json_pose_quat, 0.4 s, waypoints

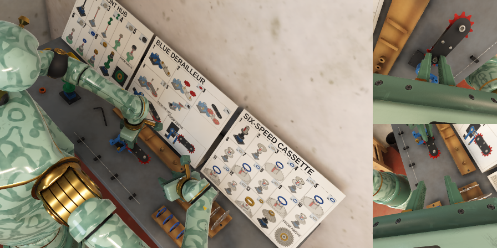R 367 -236 171, 15 69 -71, 98 -21 1, 38. L 407 -18 74, 0 0 -100, -92 -40 0, 16. Base. Camera -140 -610 1314, 49 34 -80, 71 -69 14
{"right": {"position": [0.367, -0.236, 0.171], "rotation": [0.238, -0.719, -0.580, -0.300], "gripper": 0.038}, "left": {"position": [0.407, -0.018, 0.074], "rotation": [0.001, -0.837, 0.548, 0.001], "gripper": 0.016}, "base": [0.000, 0.000, 0.000]}

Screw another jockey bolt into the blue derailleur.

{"right": {"position": [0.367, -0.236, 0.170]}, "left": {"position": [0.406, -0.017, 0.073], "rotation": [0.003, -0.996, 0.093, 0.000]}}
